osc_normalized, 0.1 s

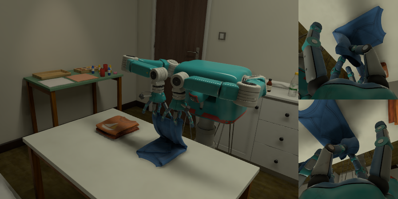R 423 -79 171, 1 0 -100, -96 -29 -1, 1, tips 0 -11 121, 76 0 122, 0 4 119, -81 0 120. L 428 55 170, 0 0 -100, 95 30 0, 2, tips 0 11 121, 75 0 122, 0 -5 119, -76 0 122. Base. Camera 1321 646 655, -71 -62 -33, -66 75 3

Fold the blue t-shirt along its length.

[0.019, 0.004, -0.007, -0.002, 0.010, 0.000, 1.00, 0.000, 0.000, 0.000, 0.000, 0.000, 0.000, 0.000, 0.000, 0.000, 0.000, 0.000, 0.000, 0.019, 0.003, -0.007, -0.002, 0.010, 0.000, 1.00, 0.000, 0.000, 0.000, 0.000, 0.000, 0.000, 0.000, 0.000, 0.000, 0.000, 0.000, 0.000, 0.000, 0.000, 0.000]
